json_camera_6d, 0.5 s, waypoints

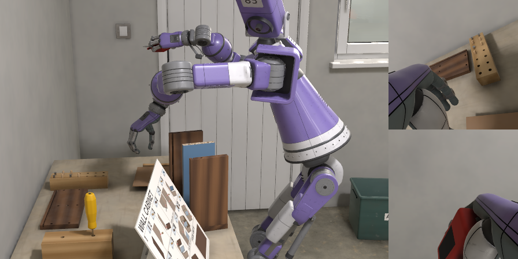R -156 -352 2302, -55 11 83, -84 0 -55, 33, tips -2 22 121, 24 65 124, 6 74 126, -14 67 122. L -188 66 1940, 5 95 30, 90 -17 40, 40, tips 15 -19 124, 21 -74 126, 4 -74 125, -13 -74 122. Base. Camera 791, -1 -96 -29
{"right": {"position": [-0.156, -0.352, 2.302], "rotation": [0.061, 0.994, -0.088, -0.835, 0.002, -0.550], "gripper": 0.033, "thumb": [-0.002, 0.022, 0.121], "index": [0.024, 0.065, 0.124], "middle": [0.006, 0.074, 0.126], "ring": [-0.014, 0.067, 0.122]}, "left": {"position": [-0.188, 0.066, 1.940], "rotation": [-0.429, -0.247, 0.869, 0.902, -0.175, 0.395], "gripper": 0.040, "thumb": [0.015, -0.019, 0.124], "index": [0.021, -0.074, 0.126], "middle": [0.004, -0.074, 0.125], "ring": [-0.013, -0.074, 0.122]}, "base": [0.000, 0.000, 0.000]}

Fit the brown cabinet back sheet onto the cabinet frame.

{"right": {"position": [-0.156, -0.352, 2.302], "rotation": [0.061, 0.994, -0.089, -0.835, 0.003, -0.550], "gripper": 0.018, "thumb": [0.010, 0.070, 0.101], "index": [0.020, 0.041, 0.114], "middle": [0.005, 0.055, 0.119], "ring": [-0.011, 0.059, 0.120]}, "left": {"position": [-0.156, 0.102, 1.915], "rotation": [-0.770, 0.013, 0.638, 0.540, -0.520, 0.662], "gripper": 0.040, "thumb": [0.015, -0.019, 0.124], "index": [0.021, -0.074, 0.126], "middle": [0.004, -0.074, 0.125], "ring": [-0.013, -0.074, 0.122]}, "base": [0.000, 0.000, 0.000]}
